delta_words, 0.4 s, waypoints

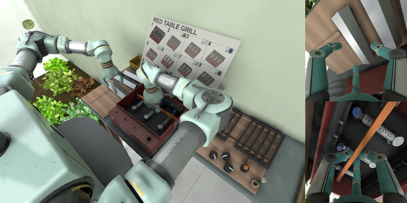R -23 611 475, 7 99 9, -66 11 -74, 14, tips 0 -17 147, 11 8 145, -11 8 146. L -266 617 651, 0 100 0, 72 0 70, 80, tips 0 48 147, 42 -24 147, -42 -24 146. Base. Camera 676, -5 77 64, 100 7 0

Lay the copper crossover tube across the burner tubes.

R left 2 down 4 near 2 tipnear 1 close 14t500508497i496496497m505496497 L right 0 close 1t500500500i500500500m500500500
